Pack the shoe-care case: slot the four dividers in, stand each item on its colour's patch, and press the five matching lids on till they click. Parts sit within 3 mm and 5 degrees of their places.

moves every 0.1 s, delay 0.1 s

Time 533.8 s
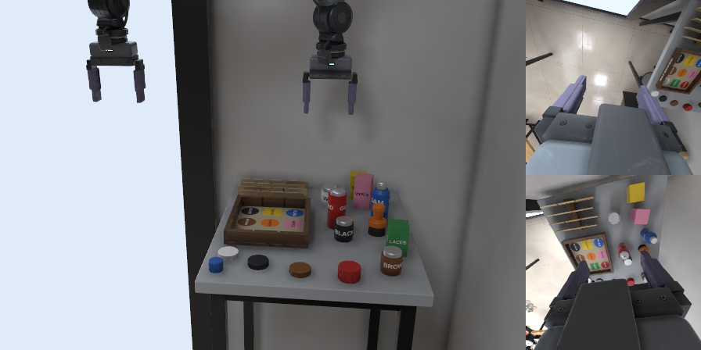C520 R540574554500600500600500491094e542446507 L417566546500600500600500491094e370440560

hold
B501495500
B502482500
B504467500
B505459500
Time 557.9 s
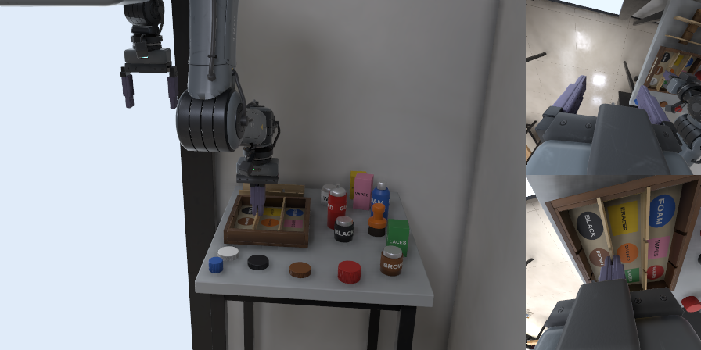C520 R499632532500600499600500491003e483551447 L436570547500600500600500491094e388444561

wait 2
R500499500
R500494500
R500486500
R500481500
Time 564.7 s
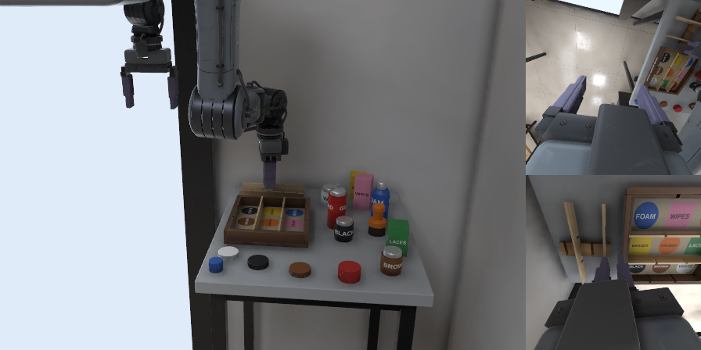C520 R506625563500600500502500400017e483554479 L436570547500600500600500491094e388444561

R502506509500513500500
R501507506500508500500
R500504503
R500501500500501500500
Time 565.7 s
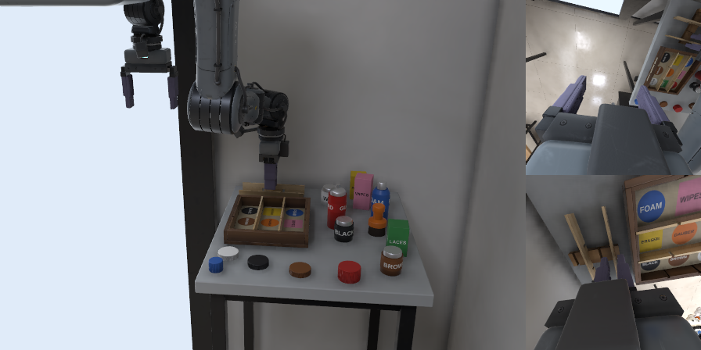C520 R506628566500600500488500401017e481554484 L436570547500600500600500491094e388444561

R500514499
R500511500
R500508501
R500505500
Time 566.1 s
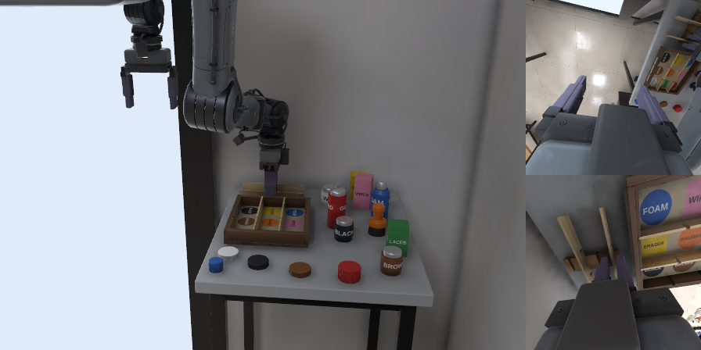C520 R507634566500600500488500401017e479553486 L436570547500600500600500491094e388444561

R500503499
hold
hold
R500500500500500500483
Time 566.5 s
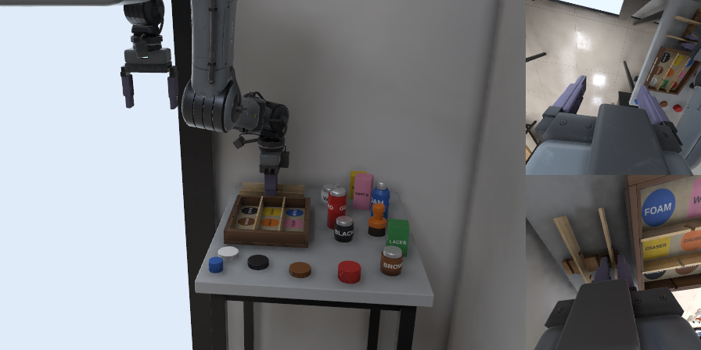C520 R507635566500600500488500401017e479553486 L436570547500600500600500491094e388444561

hold
hold
hold
hold
hold
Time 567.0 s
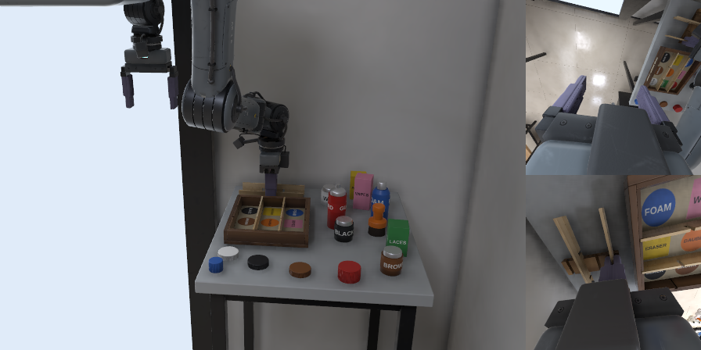C520 R507635566500600500488500401003e479553486 L436570547500600500600500491094e388444561

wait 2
R500491499
R500482496
R500476486
R499474473
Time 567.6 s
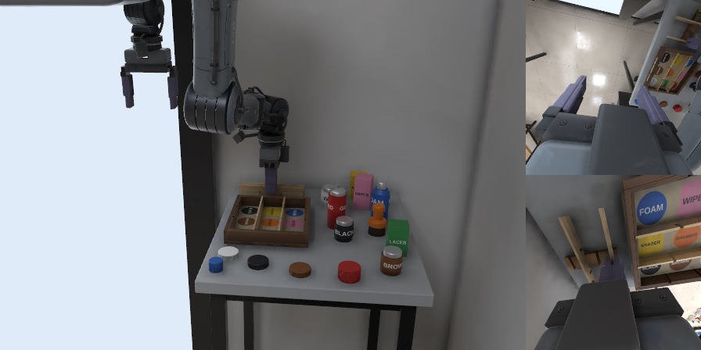C520 R507628563500600500488500401003e481554481 L436570547500600500600500491094e388444561

R498482459500499500500
R498492449
R498497444499498500500
R498499444
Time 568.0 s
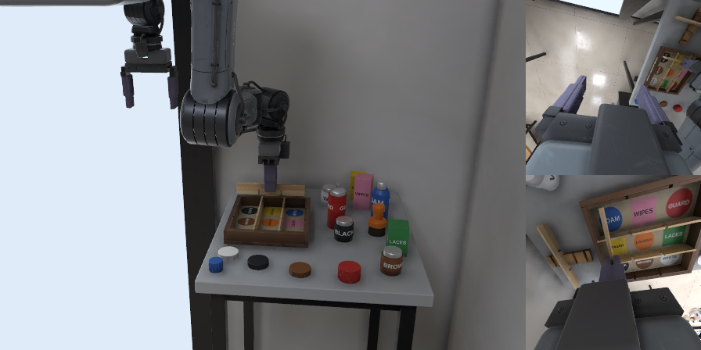C520 R506622542500600500490500401003e480554460 L436570547500600500600500491094e388444561

R498501451500499500500
R498503461
R499506475
R500509487
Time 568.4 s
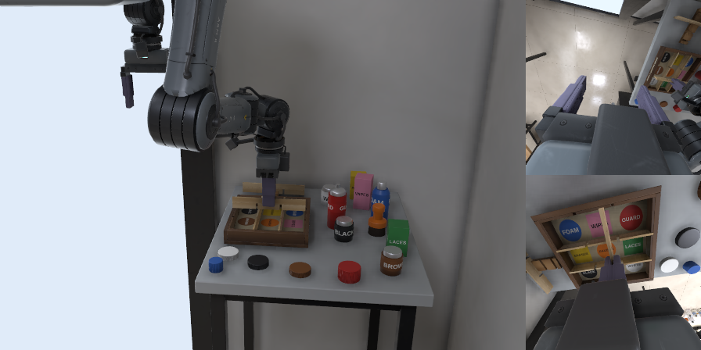C520 R505624525500600500490500400003e471549446 L436570547500600500600500491094e388444561

R500506495
hold
hold
hold
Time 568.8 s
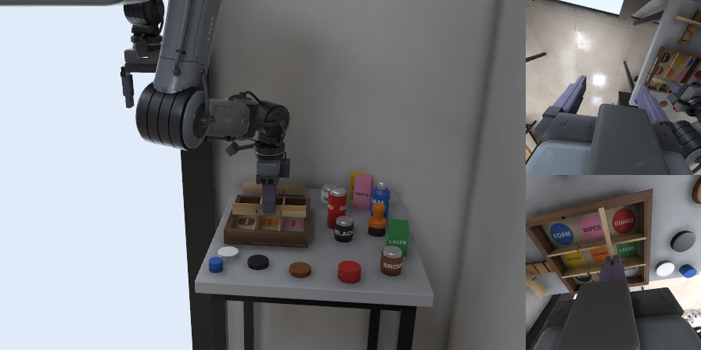C520 R505625523500600500491500400003e469549446 L436570547500600500600500491094e388444561

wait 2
Re505500495
Re507499492
R501500499500499500500e506498493
Re504498495
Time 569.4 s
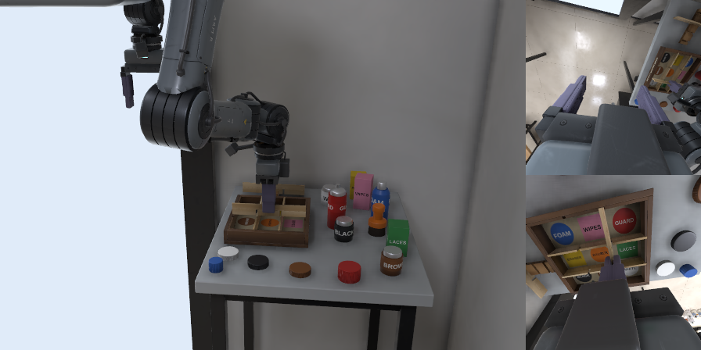C520 R506625523500600500491500400003e472549443 L436570547500600500600500491094e388444561

R499500501500500501500
R499501500500500502500e495500502
R498503500500499504500e490500505
R499504500e492501505
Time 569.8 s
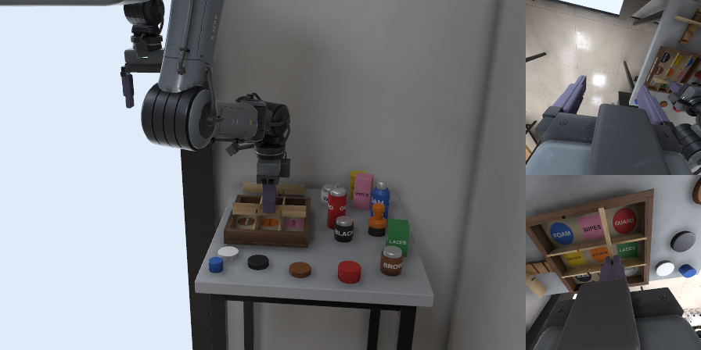C520 R505626523498600500492500400003e470548444 L436570547500600500600500491094e388444561

R500505500e497501503
R501503500
R503502499
R502503500500500499500
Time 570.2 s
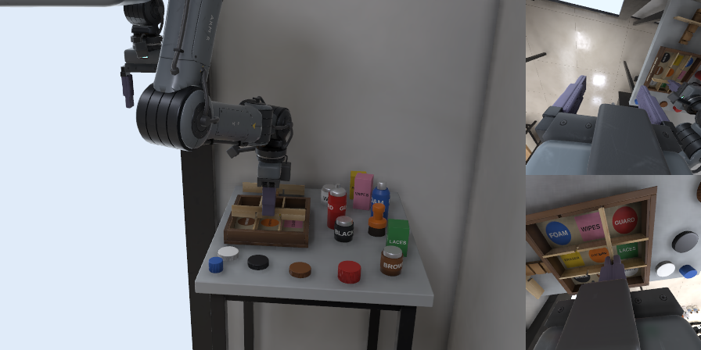C520 R506627523497600500492499400003e469549445 L436570547500600500600500491094e388444560

R501504500500500498500
R500505500500500498500
R499506500500500498500
R499506500
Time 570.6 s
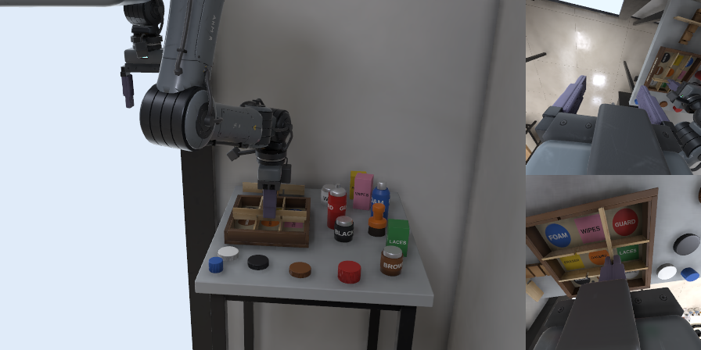C520 R506629523500600500492500400003e472549443 L436570547500600500600500491094e388444561

R499507500
R499509500
R500510500
R500506500
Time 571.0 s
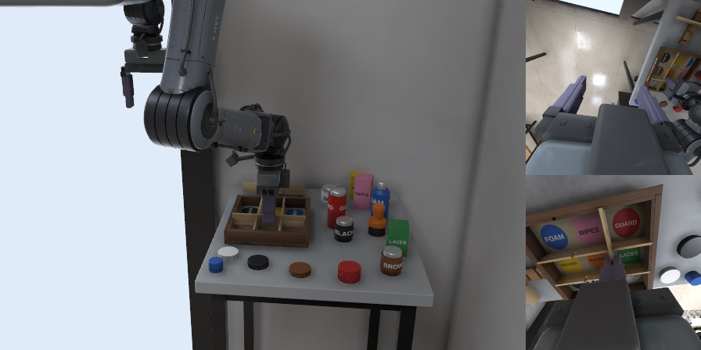C520 R505633523500600500492500400003e472549444 L436570547500600500600500491094e388444561

hold
R500501500
hold
R500501500500500500511
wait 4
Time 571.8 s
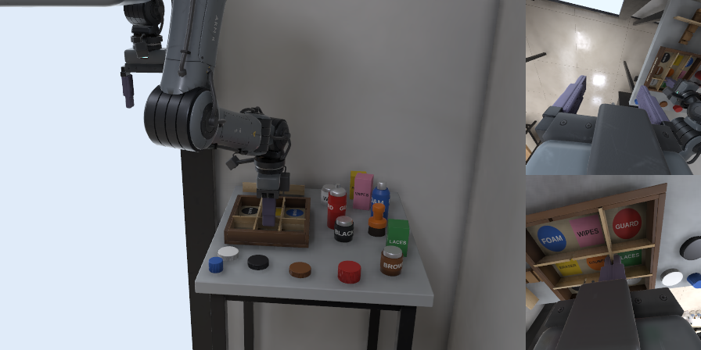C520 R505633523500600500492500400003e472549445 L436570547500600500600500491094e388444561

hold
hold
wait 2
R500499500
R500492500
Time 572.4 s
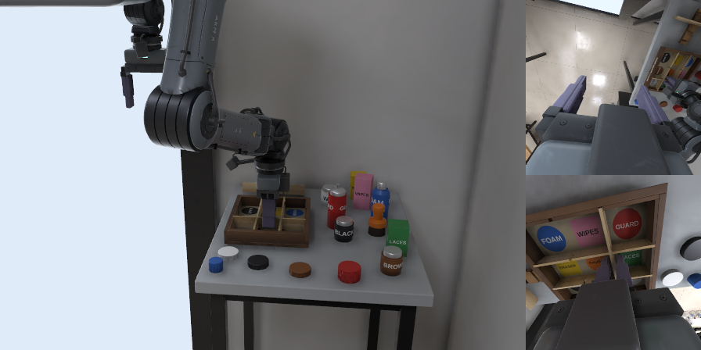C520 R505634523500600500492500400014e472549445 L436570547500600500600500491094e388444561

R500484500
R500478503
R501477509
R502484522
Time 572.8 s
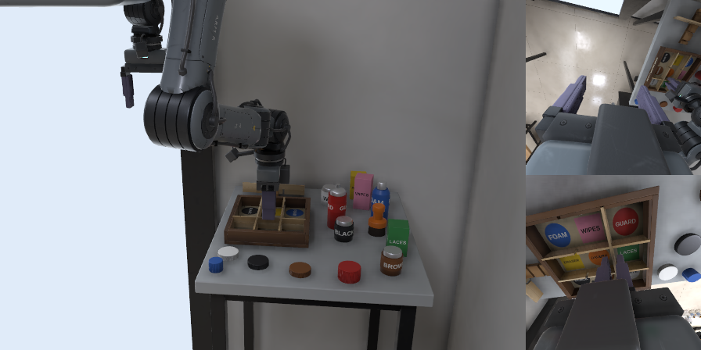C520 R505626524500600500492500400014e474549443 L436570547500600500600500491094e388444561

R502493535500501500500
R503499547
R503501553500501500500
R504501556
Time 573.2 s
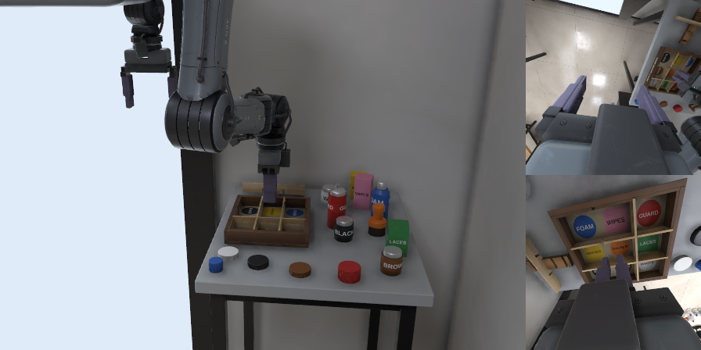C520 R506623541500600500491500400014e481554459 L436570547500600500600500491094e388444560

R503501555500501500500
R503501554500502500500
R503502552
R503502544
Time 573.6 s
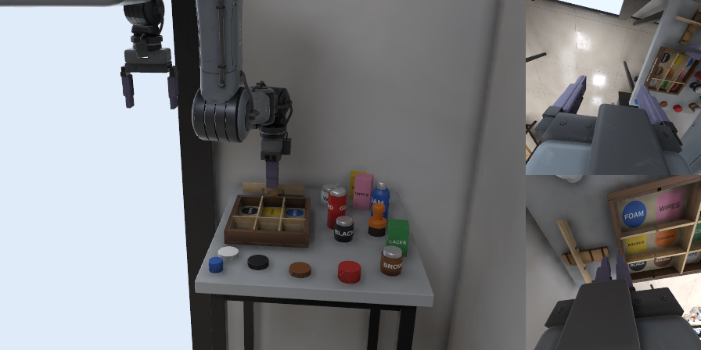C520 R508624568500600499488499401014e486554482 L436570547500600500600500491094e388444560

R502503534
R501507522501501499500
R501509512
R500506504500500500500
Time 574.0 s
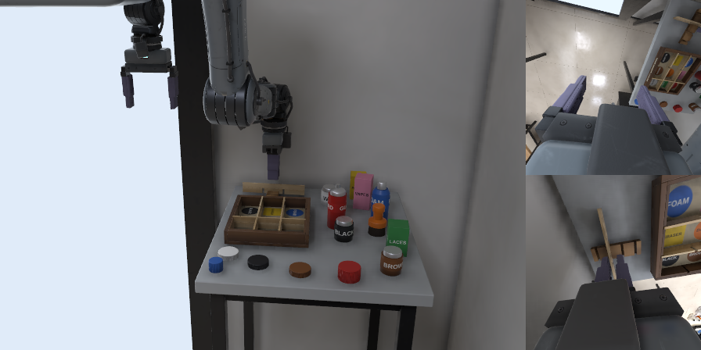C520 R508627579500600500488500401014e488552494 L436570547500600500600500491094e388444560

hold
hold
hold
hold
hold
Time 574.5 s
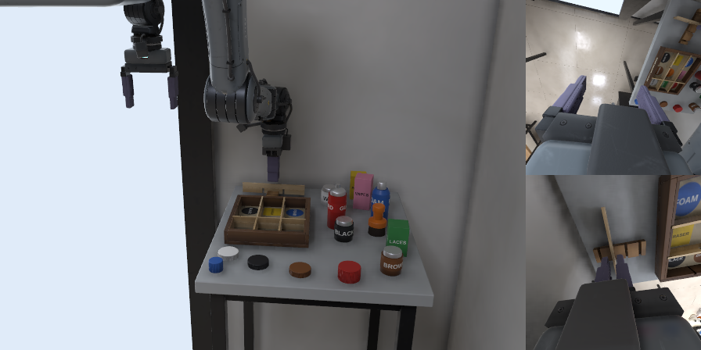C520 R508627579500600500488500401014e488552494 L436570547500600500600500491094e388444561

R501507500
R501514500
R500514501
R500511501501500500500
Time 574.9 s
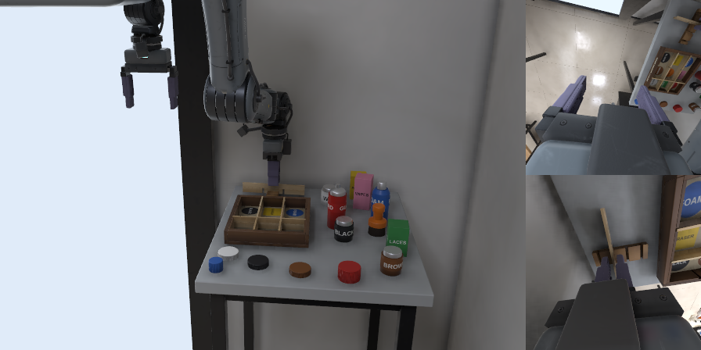C520 R508632580500600500488500401014e487552496 L436570547500600500600500491094e388444561

R500508500
R500506499
hold
hold
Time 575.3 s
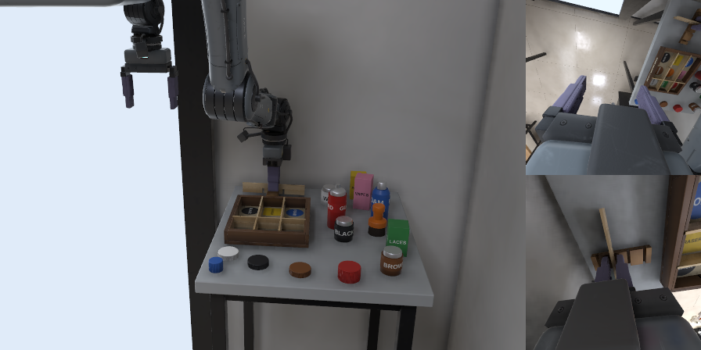C520 R508634580500600501488501401014e487551496 L436570547500600500600500491094e388444561

R500500500500500500486
hold
hold
hold
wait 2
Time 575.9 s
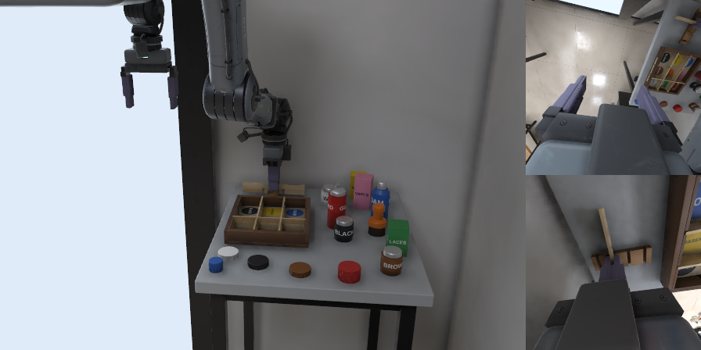C520 R508635580500600501488501401003e487551496 L436570547500600500600500491094e388444561

hold
hold
R500492498
R499484495
R499482484
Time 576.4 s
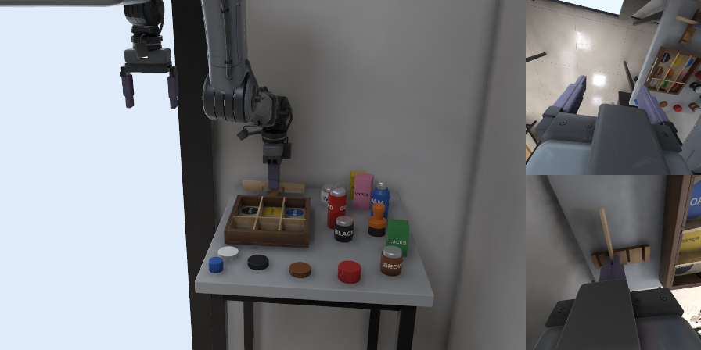C520 R508630578500600501488501401003e487552494 L436570547500600500600500491094e388444561

R499483472
R499485459499499500500
R498486450499498500500
R498490446
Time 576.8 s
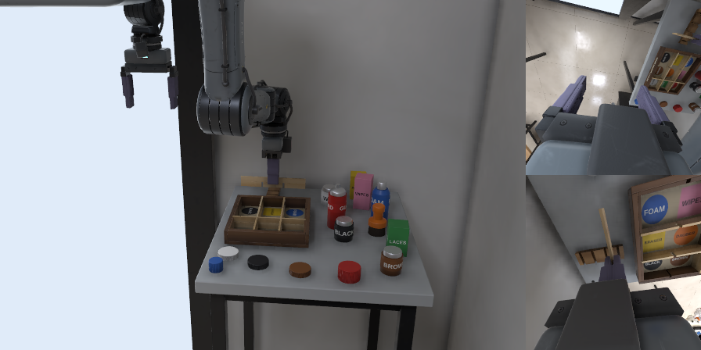C520 R508623559500600500490500401003e485555476 L436570547500600500600500491094e388444561

R498495447500499500500
R498499455500499500500
R498502465499499500500
R499506477499499500500
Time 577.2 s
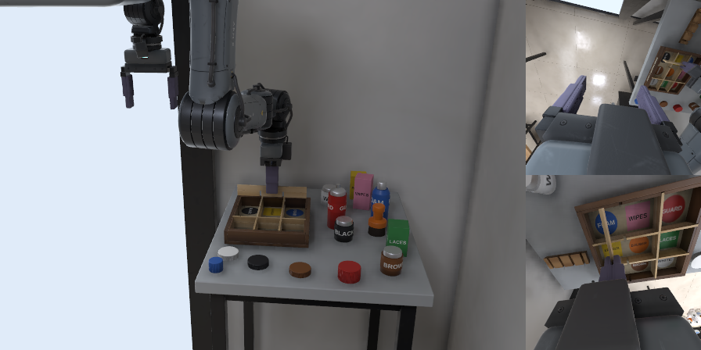C520 R507623542500600500491500400003e481554457 L436570547500600500600500491094e388444561

R500509487
R500506495
R500502499
hold
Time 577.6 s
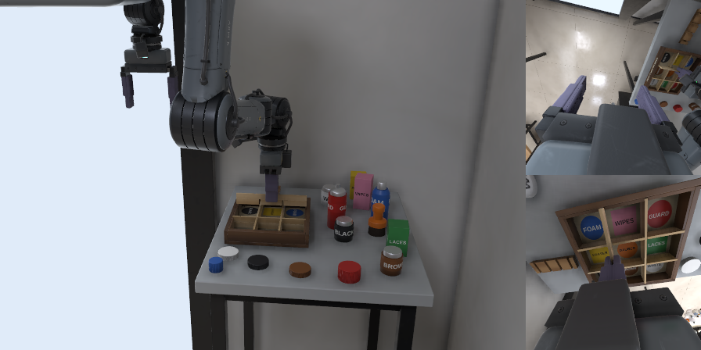C520 R507625539500600500491500400003e479553455 L436570547500600500600500491094e388444561

hold
hold
R499501500500500502500
R499502500500500504500
R499504500
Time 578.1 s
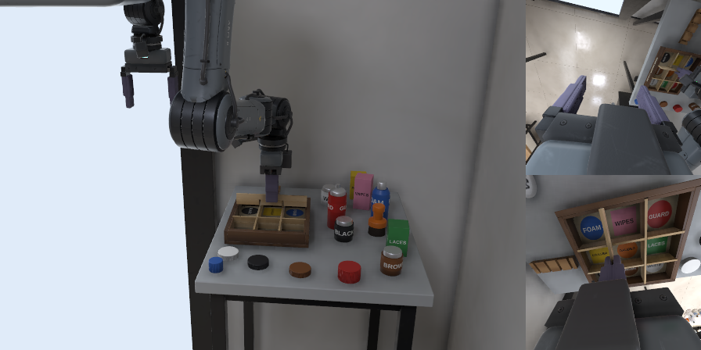C520 R507626539497600500491500400003e476553456 L436570547500600500600500491094e388444560

R500505500
R501503500
R502501500
R502502500500500499500
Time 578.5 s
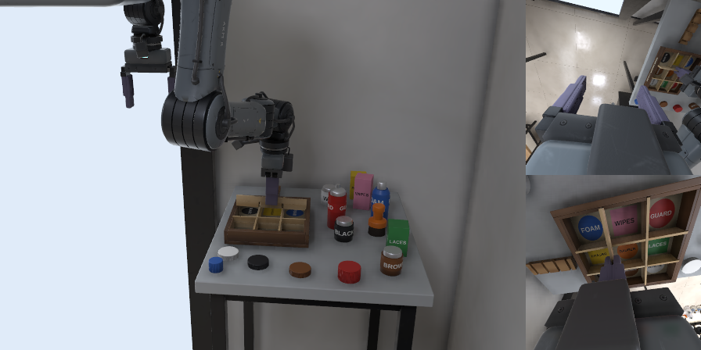C520 R507627539497600500492500400003e476553457 L436570547500600500600500491094e388444560

R500504499500500498500
R500506499500500498500
R500506500500500498500e507500496
R499506500e506500498
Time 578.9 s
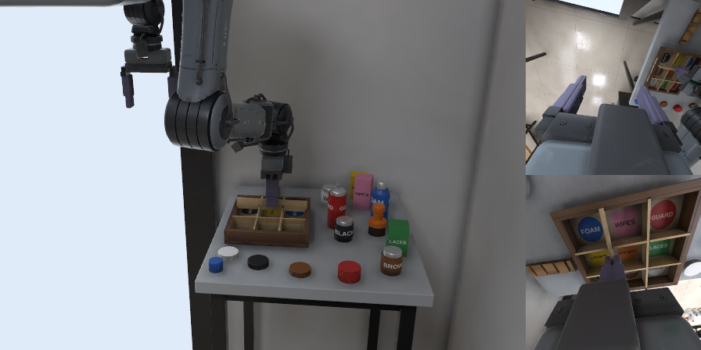C520 R507629539499600500491500400003e478553456 L436570547500600500600500491094e388444561

R500507500e501500500
R499509501
R499510500
R500506500
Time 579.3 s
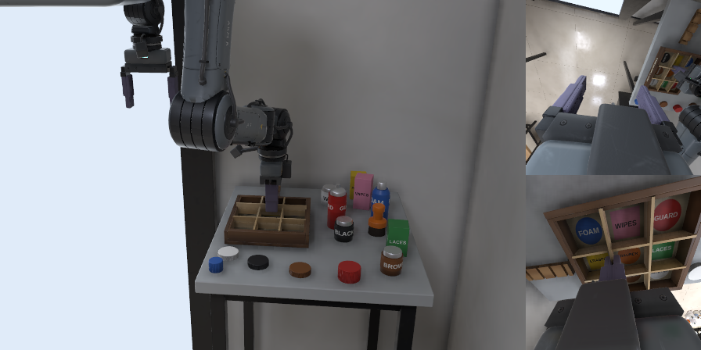C520 R507633539500600500491500400003e479553457 L436570547500600500600500491094e388444561

hold
R500501500
hold
R500501500500500500511
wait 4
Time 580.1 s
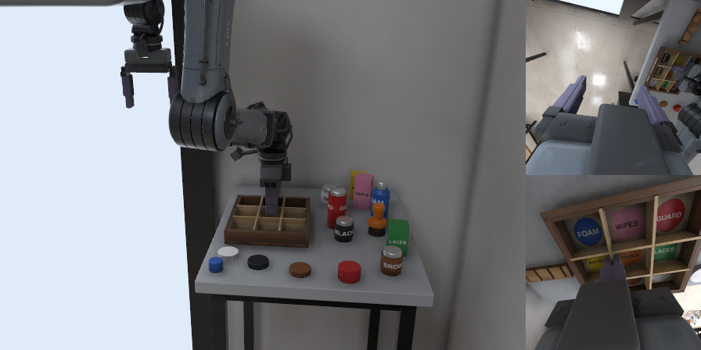C520 R507633539500600500491500400004e479553457 L436570547500600500600500491094e388444561

hold
hold
hold
R500492500
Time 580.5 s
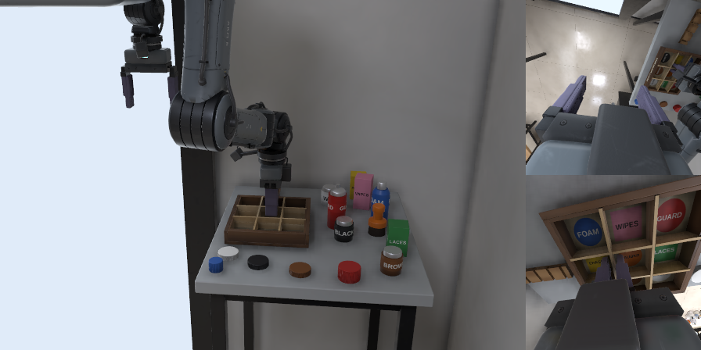C520 R507633539500600500491500400014e479553457 L436570547500600500600500491094e388444561

R501484501500499500540
R506481503500497500540
R512480508500494500540
R523485516500488500540
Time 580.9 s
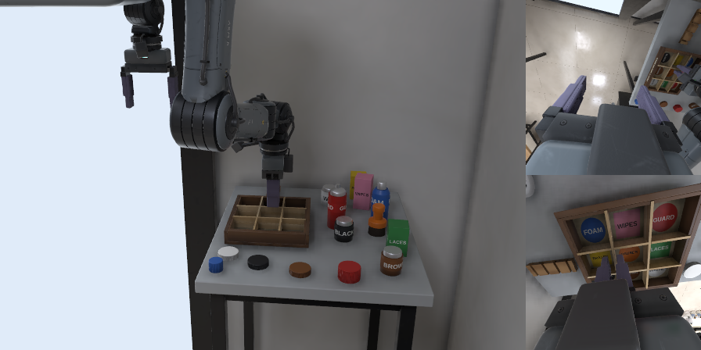C520 R509626540500600500496500400014e480553457 L436570547500600500600500491094e388444561

R534491523500481500540
R541494528500478500535
R544495530500476500500
R544495530500476500500
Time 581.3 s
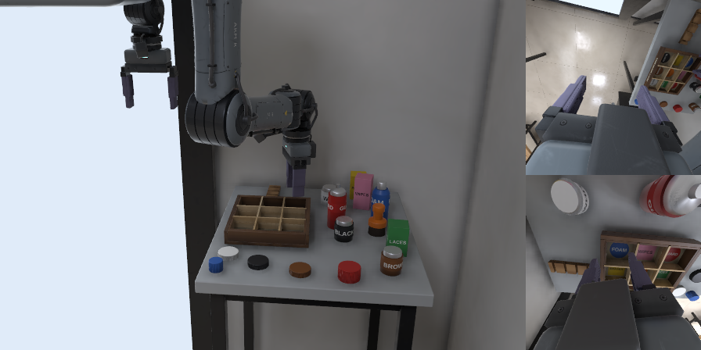C520 R526623552500600500528500404059e486555472 L436570547500600500600500491094e388444561

R542495528500477500500
R536497524500481500500
R528499519501485500500
R518504512501490500500
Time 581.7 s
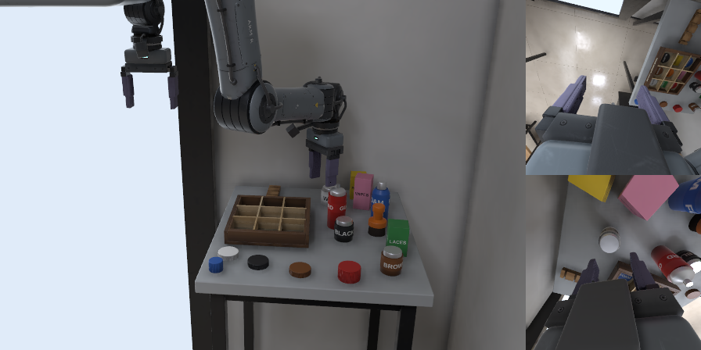C520 R543621564499600500557501418059e497553486 L436570547500600500600500491094e388444561

R510508506500494499500
R504506503
hold
R500500500
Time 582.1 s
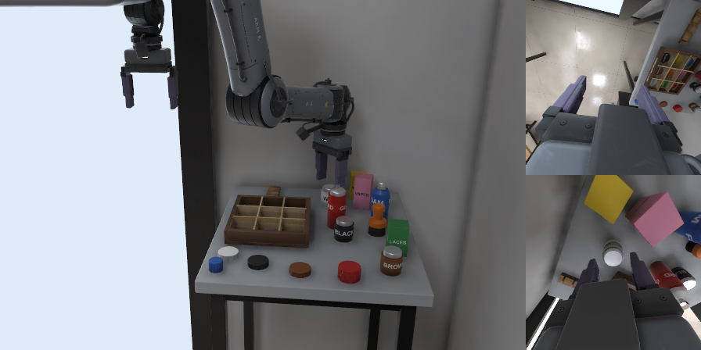C520 R545623565500600500560500420059e500552489 L436570547500600500600500491094e388444560

hold
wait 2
R500507500
R499514500500500501500
R499515500
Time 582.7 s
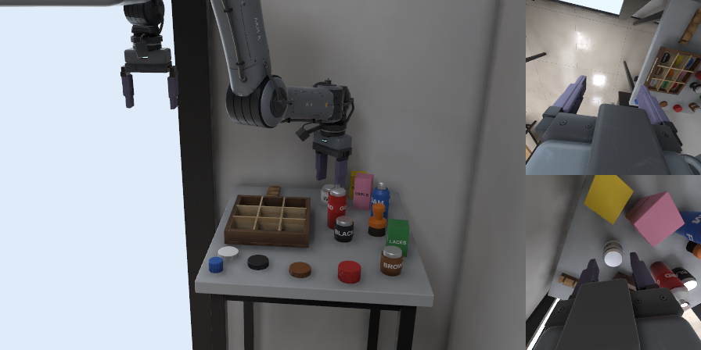C520 R545626565500600500560500420059e500552489 L436570547500600500600500491094e388444561

R500512500
R501509500
R500506500
hold
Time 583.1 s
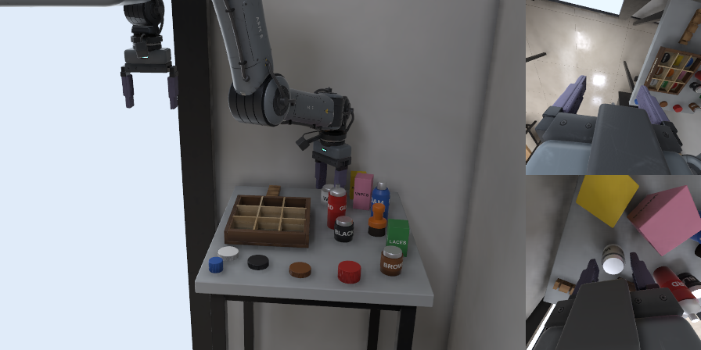C520 R545631565499600500560500420059e501552490 L436570547500600500600500491094e388444561

hold
R500500500500500500479
hold
hold
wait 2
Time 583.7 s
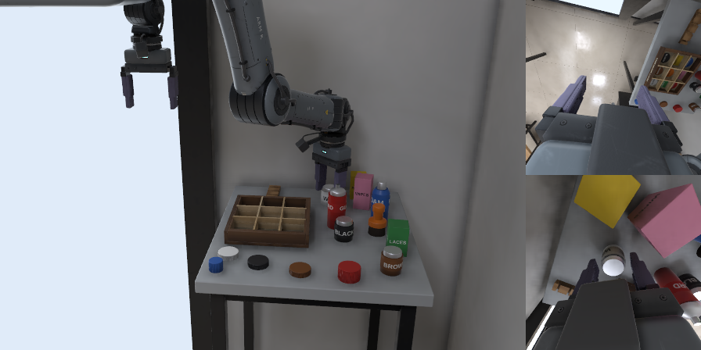C520 R545631565499600500560500420042e501552490 L436570547500600500600500491094e388444561

hold
hold
hold
R499491499
R495481496500499500500
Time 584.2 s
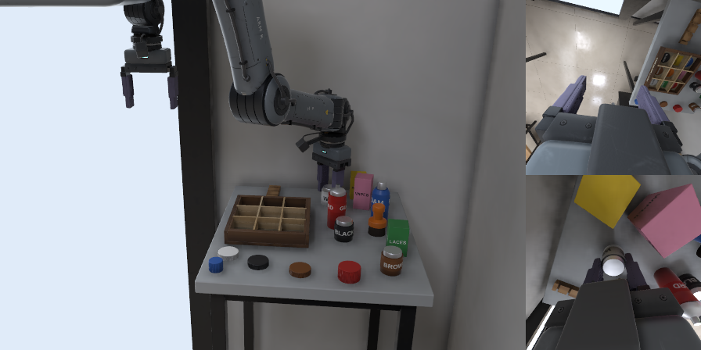C520 R545629565499600500560500420042e501552489 L436570547500600500600500491094e388444561

R486474488500496500500
R477472479500494500500
R468481470500491500500
R461491465499489500500
